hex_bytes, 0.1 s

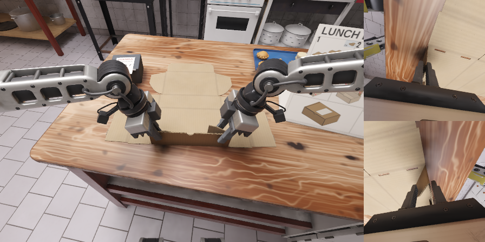R 116 413 282, -31 95 0, 0 0 -100, 36. L -71 414 279, 31 95 0, 0 0 100, 8. Base. Head 0 52. Camera 472, 0 78 62, 100 0 0

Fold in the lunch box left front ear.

7ED7E97717FC81D7F7ACC800800800800800800EB2800800800800800
